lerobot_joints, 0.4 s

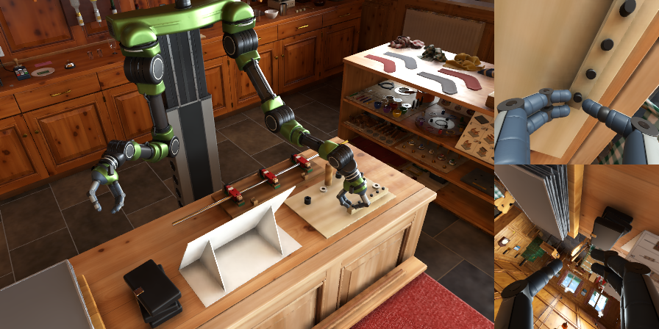R joints 50 -10 136 1 -38 -145, 434 -556 1146, 77 -32 -55, -9 80 -60, 41, tips 0 -30 145, 12 29 147, -12 29 147. L joints 4 36 56 -13 -54 -159, 744 285 905, 0 0 -100, 94 35 0, 14, tips 0 16 130, 12 -16 131, -12 -15 131. Torso joints 690. Base. Camera 1503 -664 1967, -69 43 -58, 56 83 -6
{"right_j1.pos": 50.0, "right_j2.pos": -10.3, "right_j3.pos": 136.4, "right_j4.pos": 0.8, "right_j5.pos": -38.2, "right_j6.pos": -144.7, "right_grip.pos": 33, "right_thumb_x.pos": 0.0, "right_thumb_y.pos": -29.8, "right_thumb_z.pos": 145.4, "right_index_x.pos": 11.5, "right_index_y.pos": 28.7, "right_index_z.pos": 146.5, "right_middle_x.pos": -11.5, "right_middle_y.pos": 28.6, "right_middle_z.pos": 146.6, "left_j1.pos": 3.8, "left_j2.pos": 36.4, "left_j3.pos": 56.2, "left_j4.pos": -13.3, "left_j5.pos": -54.5, "left_j6.pos": -159.2, "left_grip.pos": 11, "left_thumb_x.pos": 0.0, "left_thumb_y.pos": 15.8, "left_thumb_z.pos": 129.7, "left_index_x.pos": 11.5, "left_index_y.pos": -15.5, "left_index_z.pos": 131.1, "left_middle_x.pos": -11.5, "left_middle_y.pos": -15.5, "left_middle_z.pos": 131.2, "t1.pos": 689.9, "forward.pos": 0.0, "left.pos": 0.0, "turn_left.pos": 0.0}

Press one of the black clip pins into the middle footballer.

{"right_j1.pos": 50.0, "right_j2.pos": -10.3, "right_j3.pos": 136.4, "right_j4.pos": 0.8, "right_j5.pos": -38.1, "right_j6.pos": -144.7, "right_grip.pos": 33, "right_thumb_x.pos": 0.0, "right_thumb_y.pos": -30.2, "right_thumb_z.pos": 145.9, "right_index_x.pos": 11.5, "right_index_y.pos": 28.5, "right_index_z.pos": 147.0, "right_middle_x.pos": -11.5, "right_middle_y.pos": 28.4, "right_middle_z.pos": 147.1, "left_j1.pos": 3.8, "left_j2.pos": 36.4, "left_j3.pos": 56.2, "left_j4.pos": -13.3, "left_j5.pos": -54.5, "left_j6.pos": -159.2, "left_grip.pos": 0, "left_thumb_x.pos": 0.0, "left_thumb_y.pos": 8.2, "left_thumb_z.pos": 129.7, "left_index_x.pos": 11.5, "left_index_y.pos": -8.3, "left_index_z.pos": 131.0, "left_middle_x.pos": -11.5, "left_middle_y.pos": -6.2, "left_middle_z.pos": 131.2, "t1.pos": 689.9, "forward.pos": 0.0, "left.pos": -0.2, "turn_left.pos": 0.0}
